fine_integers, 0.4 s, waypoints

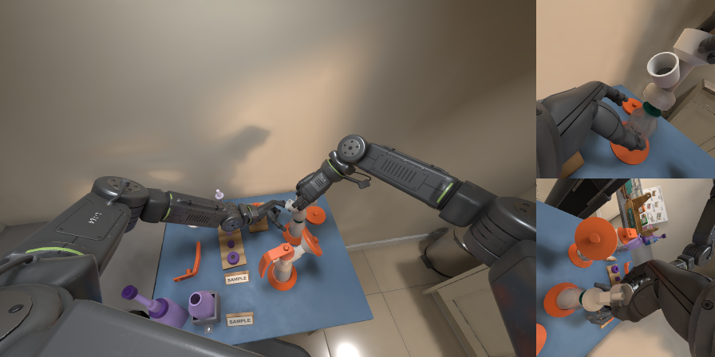R 499 3 215, 21 29 -93, -83 55 -1, 36, tips 12 15 104, 20 63 105, 5 64 105, -9 35 47, -18 35 42. L 506 46 88, -8 -86 -50, -100 9 0, 70, tips 13 2 105, 20 -81 107, 5 -80 105, -9 -34 56, -18 -33 50. Base. Camera 131 20 726, 63 16 -76, 24 -97 0
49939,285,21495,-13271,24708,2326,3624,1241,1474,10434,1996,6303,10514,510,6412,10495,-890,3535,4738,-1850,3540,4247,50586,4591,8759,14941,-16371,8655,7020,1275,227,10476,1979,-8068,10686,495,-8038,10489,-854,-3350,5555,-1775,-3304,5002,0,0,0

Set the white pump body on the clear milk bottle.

49947,237,21506,-13272,24706,2333,2131,1378,3554,9926,1871,5169,10303,494,5343,10197,-908,3554,4746,-1816,3543,4228,50254,1279,6794,14973,-16363,8655,4880,1378,-1925,10376,1969,-7353,10643,493,-6740,10390,-854,-3450,5355,-1775,-3304,4802,6,0,-1
